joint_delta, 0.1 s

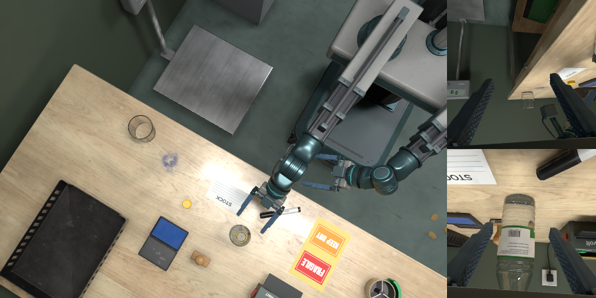R joints 6 65 65 0 -40 0, 761 -241 82, 77 -7 -64, 10 99 1, 80. L joints -20 26 30 44 -64 -65, 528 -161 81, 20 -74 -65, 96 27 0, 80. Torso joints 626. Camera 797 -322 1401, -14 -8 -99, -51 86 0

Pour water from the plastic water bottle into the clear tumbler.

R503511511503500495500
